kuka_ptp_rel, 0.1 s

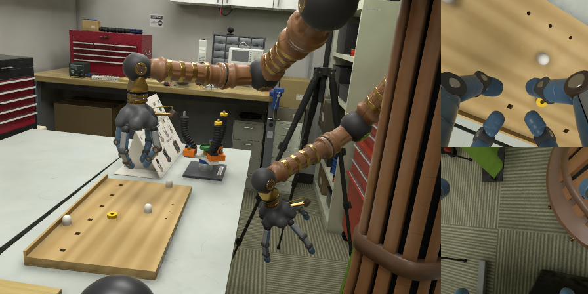R joints 5 36 -106 80 35 -103 -6, 361 17 620, 5 -52 -85, -13 84 -52, 195, tips 0 -110 179, 109 0 179, 0 109 179, -109 0 179. L joints -24 63 96 111 -63 -95 -50, 518 525 912, 0 -1 -100, -79 -61 1, 45, tips 0 33 179, 33 0 178, 0 -32 179, -32 1 179. Torso joints 412. Base. Camera -601 907 1311, 82 -50 -28, -50 -86 7

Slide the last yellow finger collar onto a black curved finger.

R: PTP_REL {A1 -0.02, A2 -0.02, A3 0.00, A4 -0.08, A5 -0.01, A6 0.07, A7 -0.02}
L: PTP_REL {A1 2.32, A2 -0.91, A3 0.40, A4 -1.10, A5 1.03, A6 0.54, A7 -1.49}
L: GRIP(45.4)
